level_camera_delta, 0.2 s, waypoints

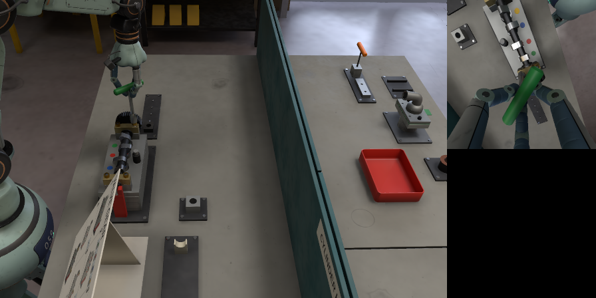R -242 718 1006, -4 99 -14, -62 8 78, 4, tips 0 -12 146, 9 6 147, -5 4 146. Base. Camera 977, 2 68 73, 100 -3 0

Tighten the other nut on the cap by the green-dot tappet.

R498500500500441500496t501514492i489488492m504495497 B500500500
